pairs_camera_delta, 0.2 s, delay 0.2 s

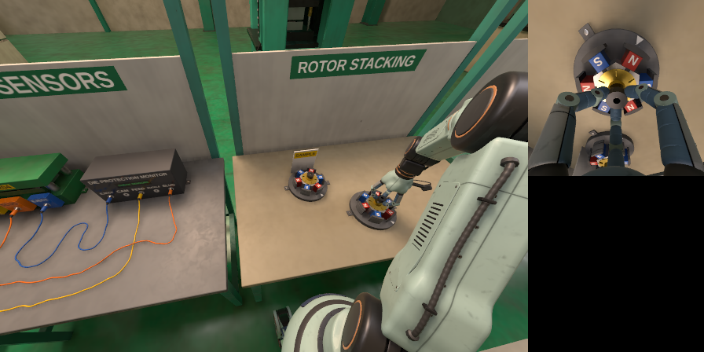R 484 90 720, 1 66 75, -79 46 -40, 26, tips 0 -19 146, 20 11 145, -18 10 146. Base. Camera 700, 0 -65 -76

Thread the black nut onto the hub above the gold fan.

position x=+0 y=+2 z=+2 rotation rx=+0.0 ry=+3.3 rz=+3.8 grip=-15 thumb thumb_x=+0 thumb_y=+10 thumb_z=-4 index index_x=-9 index_y=-6 index_z=-4 middle middle_x=+11 middle_y=-8 middle_z=-6 | base forward=+0 left=+0 turn_left=+0.0
